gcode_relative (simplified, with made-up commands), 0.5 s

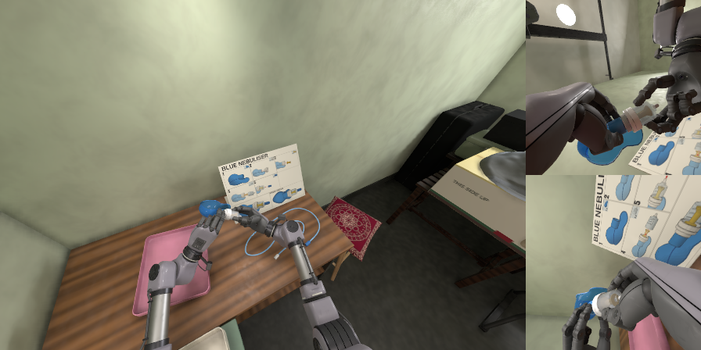R 638 7 193, 0 93 37, 94 12 -31, 27, tips 16 26 124, 22 68 125, 5 67 125, -12 43 56, -28 40 51. L 634 63 222, 91 -42 2, 26 51 -82, 21, tips 12 -27 124, 22 -63 126, 5 -64 124, -12 -43 56, -28 -40 51. Base. Head -13 44. Camera 240 -18 786, 70 -16 -70, -22 -98 0

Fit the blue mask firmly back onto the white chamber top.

T1 G91 G1 X0.0 Y4.6 Z2.6 A0.0 B0.0 C0.0 S12.0
T1 M100 (thumb) -1.0 0.0 0.0
T2 G91 G1 X0.4 Y-2.0 Z-1.1 A0.0 B-0.1 C0.1 S6.2
T2 M100 (thumb) -2.9 -0.1 -0.1
T2 M100 (index) -0.1 -2.7 1.6
T2 M100 (middle) 0.0 3.4 -2.5
